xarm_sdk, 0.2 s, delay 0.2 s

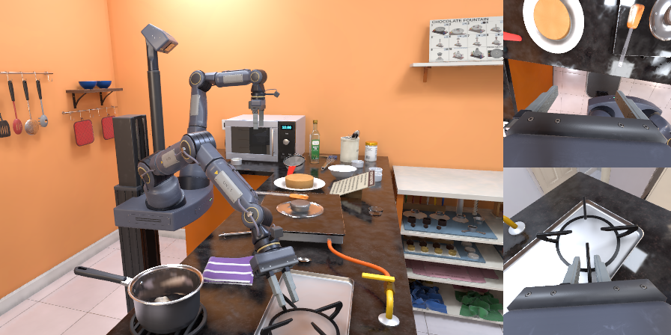R 637 -662 903, 46 -54 -71, -76 -65 1, 26. L 362 259 1209, 0 0 -100, 0 -100 0, 110. Base. Camera 747 -1455 1430, -23 94 -24, 97 24 -1
right.set_servo_cartesian([637.2, -662.2, 903.4, 179.5, -44.8, -48.9])
right.set_gripper_position(200)
left.set_servo_cartesian([362.3, 258.6, 1208.5, -180.0, 0.1, 0.0])
left.set_gripper_position(850)
base.move(0.0, 0.0, 0.0)

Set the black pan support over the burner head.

right.set_servo_cartesian([637.2, -662.5, 904.0, 179.5, -44.9, -48.9])
right.set_gripper_position(0)
left.set_servo_cartesian([362.3, 258.7, 1208.5, -180.0, 0.1, 0.0])
